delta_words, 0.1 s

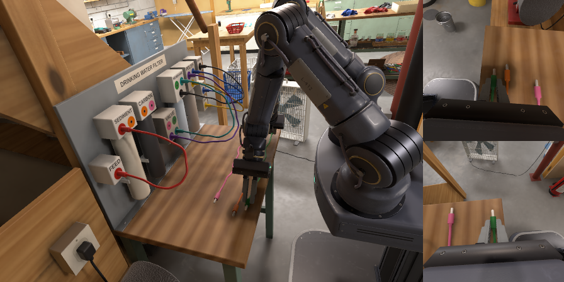R 197 582 985, 20 82 53, 94 0 -35, 12. L 45 583 589, -21 82 -53, -93 0 37, 12. Base. Camera 613, -6 52 85, 99 12 0

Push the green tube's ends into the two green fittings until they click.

R left 15 up 41 near 9 tipnear 1 ccw 5 tipleft 1 close 12 L left 9 up 25 away 10 tipaway 1 cw 5 close 12 B500500500
